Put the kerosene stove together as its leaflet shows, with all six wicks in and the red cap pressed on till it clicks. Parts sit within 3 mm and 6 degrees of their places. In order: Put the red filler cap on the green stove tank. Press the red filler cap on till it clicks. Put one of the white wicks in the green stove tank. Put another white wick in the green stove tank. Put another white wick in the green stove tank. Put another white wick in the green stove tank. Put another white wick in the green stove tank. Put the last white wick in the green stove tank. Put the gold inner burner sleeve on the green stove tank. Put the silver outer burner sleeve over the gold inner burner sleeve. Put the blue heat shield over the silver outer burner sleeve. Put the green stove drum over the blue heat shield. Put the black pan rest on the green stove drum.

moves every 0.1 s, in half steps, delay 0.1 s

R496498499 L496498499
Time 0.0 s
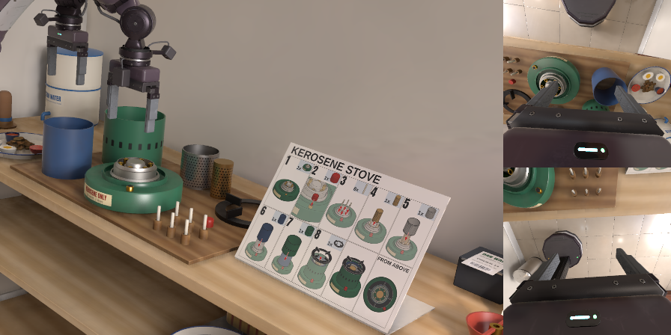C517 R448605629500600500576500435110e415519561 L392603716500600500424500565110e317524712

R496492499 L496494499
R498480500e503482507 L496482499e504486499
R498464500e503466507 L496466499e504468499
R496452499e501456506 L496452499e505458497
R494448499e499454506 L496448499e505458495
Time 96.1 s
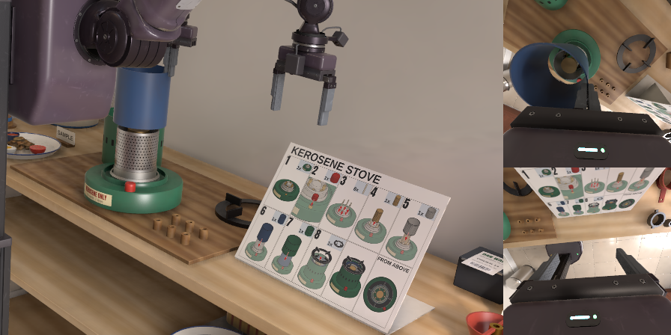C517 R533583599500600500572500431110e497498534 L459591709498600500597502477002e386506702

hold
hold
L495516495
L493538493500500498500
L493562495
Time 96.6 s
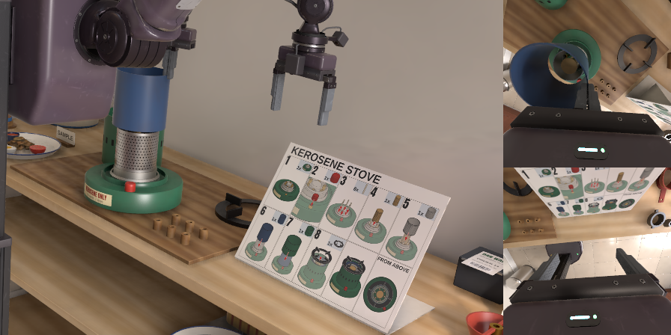C517 R533583599500600500572500431110e497498534 L458594709498600500597502477002e386506703

L494578499
L496586499e522536515
L498584500
L498578500e521550519
L496568499e517552521
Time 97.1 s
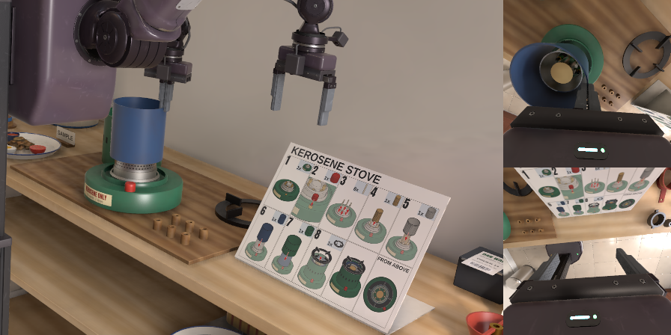C517 R533583599500600500572500431110e497498534 L458617709499600500597501477002e389516708

L494548499
L496530497
L496522497
L496518499
L498510500
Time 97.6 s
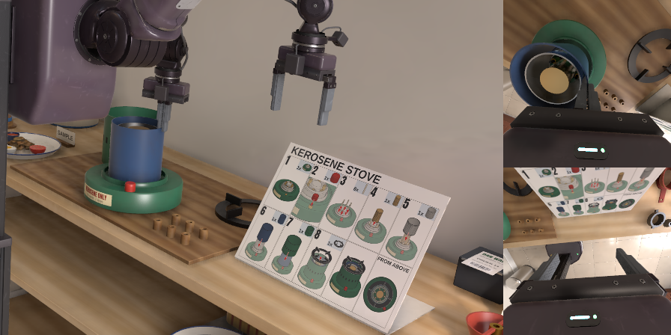C517 R533583599500600500572500431110e497498534 L458628709499600500597501477002e391525711

hold
hold
hold
L498498500
hold
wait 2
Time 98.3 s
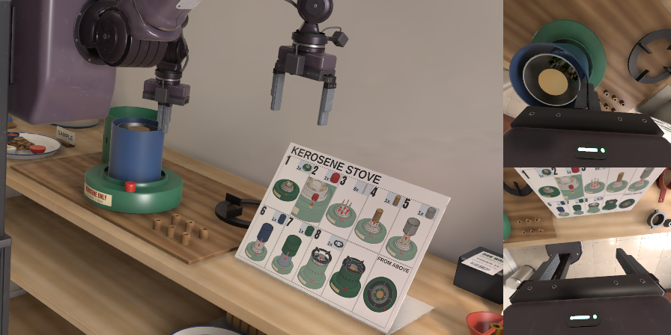C517 R533583599500600500572500431110e497498534 L458629709499600500597502477002e392525711

L496500499500500500513
hold
hold
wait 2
L498498500
L498490500
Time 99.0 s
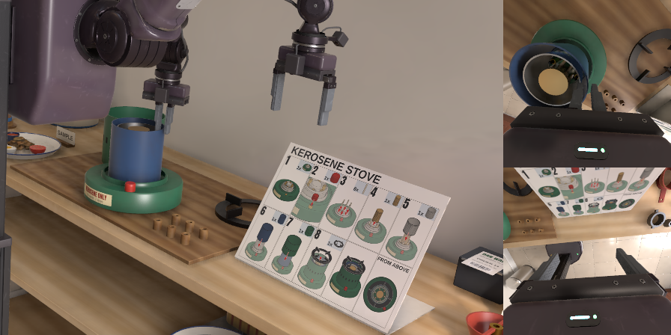C517 R533583599500600500572500431110e497498534 L458629709498600500597502477015e392525711

L496468499500504498500
L493450505500510498512
L487440522500520500500
L480442542500530500500
L473458565500534500500
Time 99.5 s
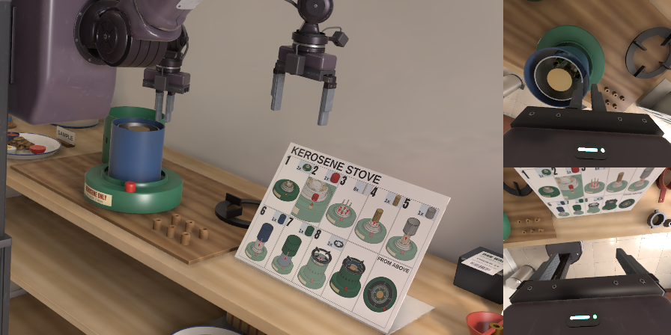C517 R533583599500600500572500431110e497498534 L456618712499600501594501466025e386519710

L468478580500534500500e477500505
L465496588500536500500e480512509
L465506588500538500500e486516510
L465512588500538500500e492524511
L465516586500536500500
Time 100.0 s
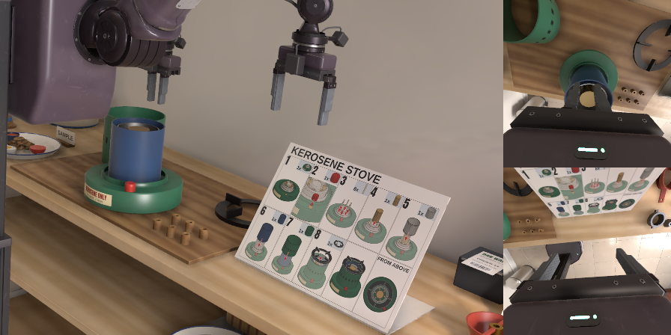C517 R533583600500600500572500431110e497498534 L448615735499600500577501437027e380522712

L466520584500536500500e505528509
L468522582500536498500e508534511
L466526582500536498500e514540512
L468532580502538500500e525538508
L471542575502538500500e533546507
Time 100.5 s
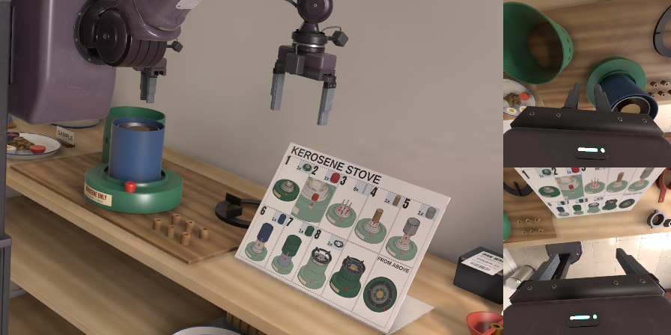C517 R533583599500600500572500431110e497498534 L440620756500600500555500416027e381528715

L475546561500534500500e536552505
L482544538500526500500e526548504
L492534517500518500500e518538503
L495516505502510500500
hold
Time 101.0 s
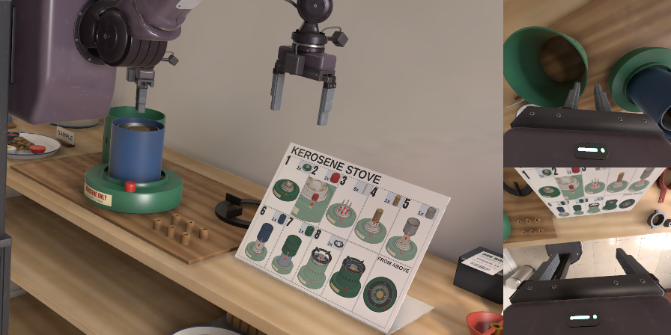C517 R533583600500600500572500431110e497498533 L435633770500600499529499404027e387540716

hold
hold
hold
L498500498
hold
hold
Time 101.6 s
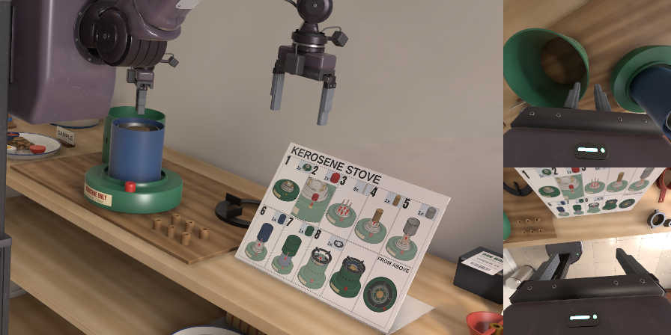C517 R533583599500600500572500431110e497498534 L435633770500600500528500404027e387540716

hold
hold
L497498495
hold
L499498496
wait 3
L498512498
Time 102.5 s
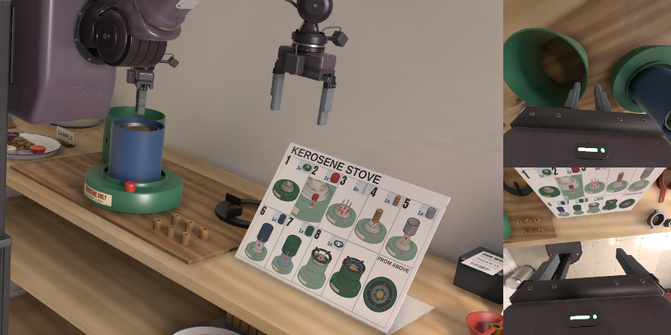C517 R533583599500600500572500431110e497498534 L435633770500600500528500404027e387540716

L501528496
L501540496
L500542498500500498500e512540500
L498536498e510534499
L494524497
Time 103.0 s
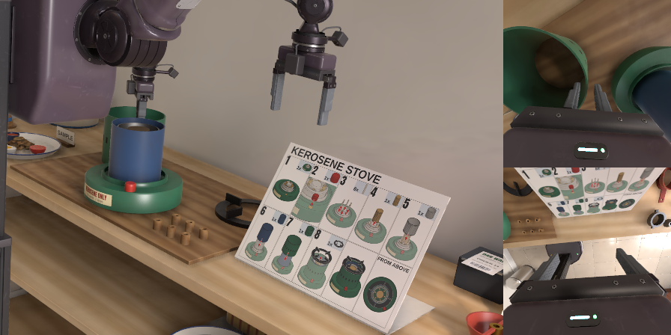C517 R533583600500600500572500431110e497498534 L435643770500600500529500404027e388547717

L496510497500500500500
L498502498
hold
L497498495500500500474
L496500497
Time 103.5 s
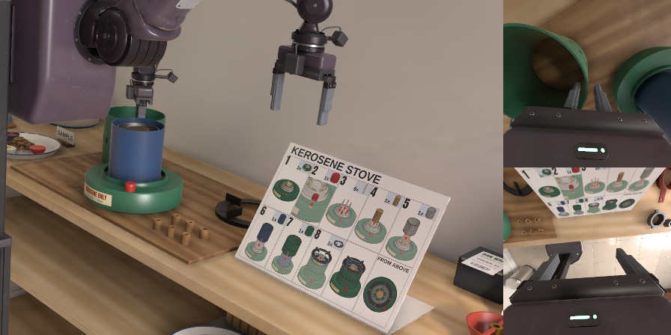C517 R533583599500600500572500431110e497498534 L435644770500600500528500404027e389547716

hold
hold
hold
hold
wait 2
L499472496
